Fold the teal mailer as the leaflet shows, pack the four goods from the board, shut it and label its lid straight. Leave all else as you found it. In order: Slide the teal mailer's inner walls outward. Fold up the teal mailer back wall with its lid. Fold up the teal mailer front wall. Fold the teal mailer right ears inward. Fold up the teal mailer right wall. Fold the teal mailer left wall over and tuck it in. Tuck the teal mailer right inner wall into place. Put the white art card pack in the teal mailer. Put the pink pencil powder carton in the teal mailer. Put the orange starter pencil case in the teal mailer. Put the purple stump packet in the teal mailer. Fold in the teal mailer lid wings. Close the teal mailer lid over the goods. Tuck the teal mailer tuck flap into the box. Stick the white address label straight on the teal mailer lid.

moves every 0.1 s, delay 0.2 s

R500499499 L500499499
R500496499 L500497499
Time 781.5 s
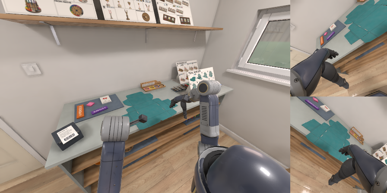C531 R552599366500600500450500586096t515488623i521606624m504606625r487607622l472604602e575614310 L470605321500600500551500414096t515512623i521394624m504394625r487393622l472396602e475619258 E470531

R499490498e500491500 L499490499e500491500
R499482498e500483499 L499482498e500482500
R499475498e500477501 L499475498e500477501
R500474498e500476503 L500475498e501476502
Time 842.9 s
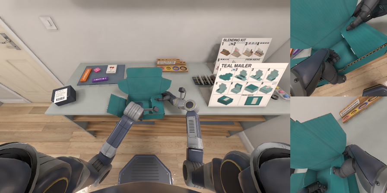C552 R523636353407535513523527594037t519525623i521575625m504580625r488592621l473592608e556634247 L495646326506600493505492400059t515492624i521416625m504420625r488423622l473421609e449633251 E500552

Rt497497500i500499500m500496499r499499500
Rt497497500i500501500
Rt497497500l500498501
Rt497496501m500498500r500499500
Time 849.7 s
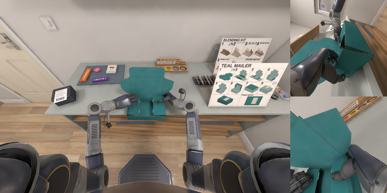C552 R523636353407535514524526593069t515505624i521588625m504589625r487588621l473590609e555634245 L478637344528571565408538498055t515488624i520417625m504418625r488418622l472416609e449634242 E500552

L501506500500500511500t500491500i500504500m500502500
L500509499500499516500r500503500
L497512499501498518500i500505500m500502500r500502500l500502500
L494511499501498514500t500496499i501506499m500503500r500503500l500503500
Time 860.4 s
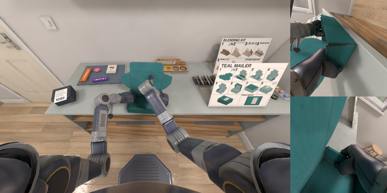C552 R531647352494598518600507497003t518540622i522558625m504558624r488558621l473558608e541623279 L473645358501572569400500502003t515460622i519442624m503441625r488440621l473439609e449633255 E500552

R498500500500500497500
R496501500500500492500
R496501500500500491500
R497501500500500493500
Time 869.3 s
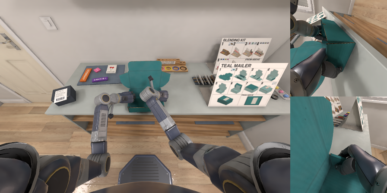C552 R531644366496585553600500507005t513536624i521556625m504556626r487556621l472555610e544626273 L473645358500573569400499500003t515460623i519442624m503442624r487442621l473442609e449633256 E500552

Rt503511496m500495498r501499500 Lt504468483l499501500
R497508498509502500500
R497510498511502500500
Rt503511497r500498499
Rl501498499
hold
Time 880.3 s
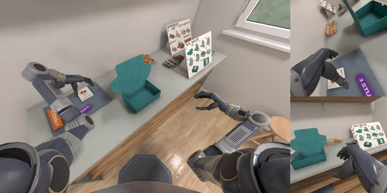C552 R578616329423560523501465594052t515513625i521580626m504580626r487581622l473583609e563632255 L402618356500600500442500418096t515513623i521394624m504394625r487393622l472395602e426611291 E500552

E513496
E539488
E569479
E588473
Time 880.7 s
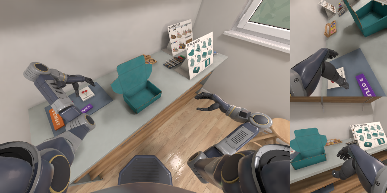C552 R580616327424560525503466594052t515513625i521580626m504580626r487581622l473583609e565632253 L406619358500600500440500420096t515513623i521394624m504394625r487393622l472395602e428611293 E502552

E586473
E563480
hold
hold
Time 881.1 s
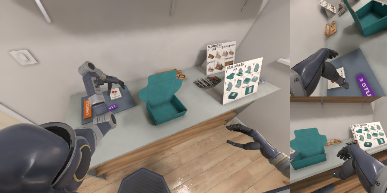C545 R608619293437560549535466587052t515513625i521580626m504580626r487581622l473583609e568634229 L455621382500600500417500445096t515513623i521394624m504394625r487393622l472395602e454613313 E521545

hold
hold
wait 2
L493510512500504500500
L486520525500507500500
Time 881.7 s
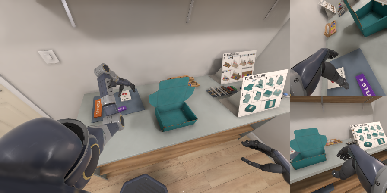C544 R613619284441560554542466584052t515513625i521580626m504580626r487581622l473583609e568635223 L467621385500600500412500452096t515513623i521394624m504394625r487393622l472395602e460614316 E526544

L483524530500508500500
L483524530501508500500
L484523529501508500500
L485521527501508500500
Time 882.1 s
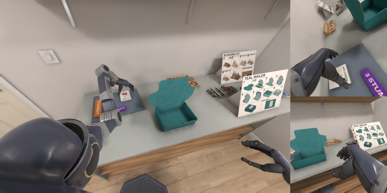C544 R613619284441560554542465584052t515513625i521580626m504580626r487581622l473583609e568635223 L463629393500600499409500459096t515513623i521394624m504394625r487393622l472395602e456609321 E526544

L490513517502505500500
L496505506502502500500
hold
hold
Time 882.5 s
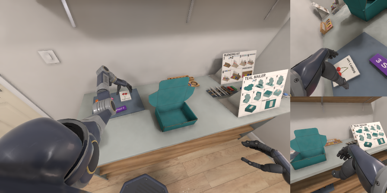C544 R613619284441560554542465584052t515513625i521580626m504580626r487581622l473583609e568635223 L457638405500600499405500469096t515513623i521394624m504394625r487393622l472395602e450597328 E526544

hold
L500499499
L501504498
L502518497
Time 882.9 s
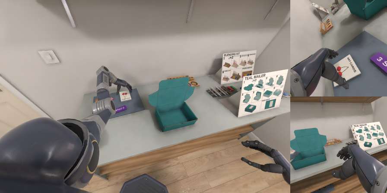C544 R613619284441560554542465584052t515513625i521580626m504580626r487581622l473583609e568635223 L456638405500600500405500469096t515513623i521394624m504394625r487393622l472395602e449597328 E526544

L503527497
L502523498
L501514499t500490502i500511502m500507500r500507500l500505503
L500507499t500486502i500514502m500512500r500512500l500509505
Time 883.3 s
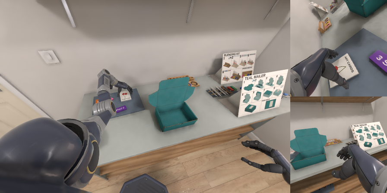C544 R613619284441560554542466584052t515513625i521580626m504580626r487581622l473583609e568635223 L457646404500600500405500469096t515513623i521394624m504394625r487393622l472395602e450599326 E526544

Li500507500m500511500r500511500l500509504
Lt500498501i500499500m500499500r500505500l500504502
Lt500493503i500503501m500497500r500501500
Lt500486503i500508502m500499500
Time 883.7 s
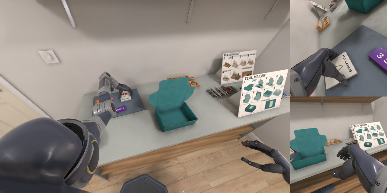C544 R613619284441560554542465584052t515513625i521580626m504580626r487581622l473583609e568635223 L457649405500600500405500469089t515506623i521402625m504402625r487403622l472405607e450600326 E526544

Lt500484503i500510502m500502501r500502500
L500496499t500485502i500511501m500505500r501503500
L500486498t500485501l500501500
L501473498500499500500m500503500r500504501
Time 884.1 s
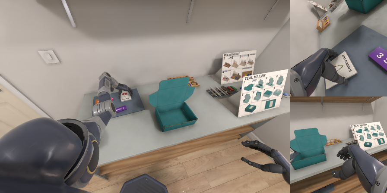C544 R613619284441560554542465584052t515513625i521580626m504580626r487581622l473583609e568635223 L457649404500600500405500469087t515504625i521402626m504401625r487402621l472404607e450600326 E526544

L501460497500497500500
L504457492500495500500
L511468481500491500500
L517480471499488500500
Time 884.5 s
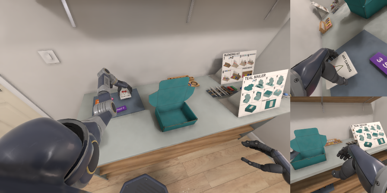C544 R613619284441560554542466584052t515513625i521580626m504580626r487581622l473583609e568635223 L458638404500600500405500467086t515504625i521403625m504402625r487403622l472405607e451600326 E526544

L521489464499486500500
L524494459500485500500
L525497457500484500500t499484502r501502500
L524497457499484500500
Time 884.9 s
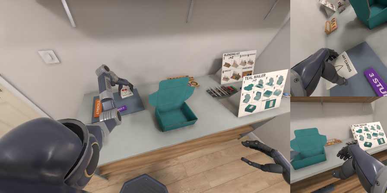C544 R613619284441560554542466584052t515513625i521580626m504580626r487581622l473583609e568635223 L464628393500600500412500452086t515504625i521403625m504402626r487403622l472405607e458611318 E526544

L524497457499485500500
L525497458499485500500
L525497458500484500500
L525497458500484500500
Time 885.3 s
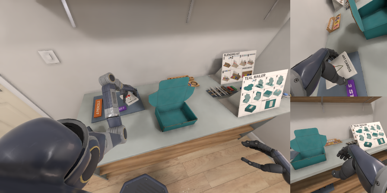C544 R613619284441560554542466584052t515513625i521580626m504580626r487581622l473583609e568635223 L475627374500600500426500432086t515504625i521403625m504402626r488402622l472405607e465625302 E526544

L524497458499485500500
L524497458499485500500
L524497458500485500500
L525497458500485500500
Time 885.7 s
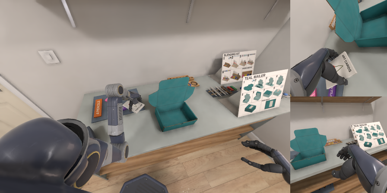C544 R613619284441560554542466584052t515513625i521580626m504580626r487581622l473583609e568635223 L486626356500600500445500417086t515503625i521403625m504402626r488402622l472405607e468632286 E526544

L527498460499484499500
L531498465499484499500
L538499478499485500500
L543501492499485500500t500485502i499510502r500503500
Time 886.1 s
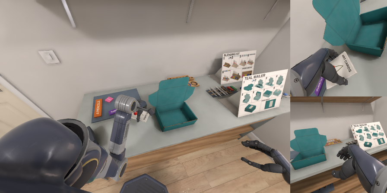C544 R613619284441560554542465584052t515513625i521580626m504580626r487581622l473583609e568635223 L499625336500600500469500405086t515503625i521403625m504402626r488402622l472405607e466636272 E526544

L546501506500484500500
L545502514500484500500
L544502517500485500500
L544502518500485499500
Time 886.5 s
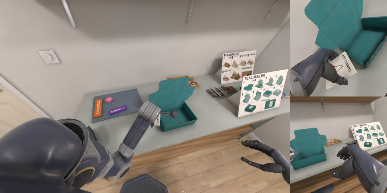C544 R613619284441560554542466584052t515513625i521580626m504580626r487581622l473583609e568635223 L516626334500600500489500401086t515504625i521403626m504402626r488403621l472405607e473634277 E526544

L544501518500485499500
R499499499 L543501517500485500500
L543502517500488500500
L542502517501493499500t501486502i500511501r499503501
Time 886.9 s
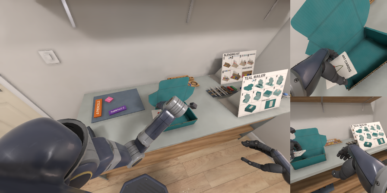C544 R613619284441560554542466584052t515513625i521580626m504580626r487581622l473583609e568635223 L536627342500600499513500401086t515503625i521403626m504402626r488403621l472405607e488627286 E526544

L526501511
hold
L499499500500500499500
hold
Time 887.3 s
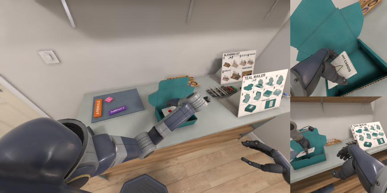C544 R613619284441560554542466584052t515513625i521580626m504580626r487581622l473583609e567635223 L552628348499600500525500403086t515504625i521403626m504402626r487405622l472405607e500618291 E526544

hold
hold
hold
hold
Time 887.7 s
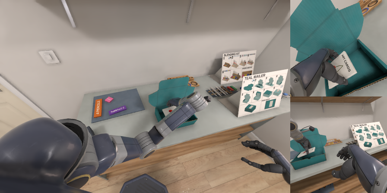C544 R613619284441560554542465584052t515513625i521580626m504580626r487581622l473583609e568635223 L553628349500600500525500403086t515504625i521403626m504402626r487405622l472405607e500618291 E526544

L497499500t499486501m500503500r501500500
hold
hold
hold
